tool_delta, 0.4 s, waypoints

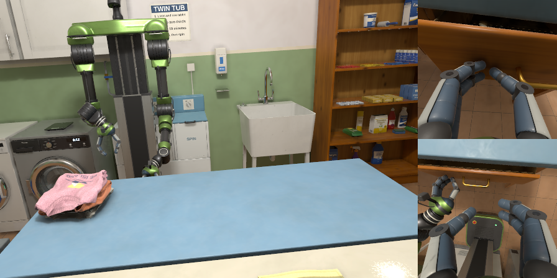R -542 507 1445, 13 95 -29, -96 5 -27, 39, tips 0 -29 145, 12 27 146, -12 27 146. L -347 700 1386, 8 45 -89, -100 0 -9, 6, tips 0 12 146, 12 -11 146, -12 -11 147. Base. Camera 1458, -2 31 95, 100 6 0

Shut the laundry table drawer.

R500500500500500500499t500500500i500500500m500500500 L502500506500500500501t500500500i500498502m500500500 B500500500
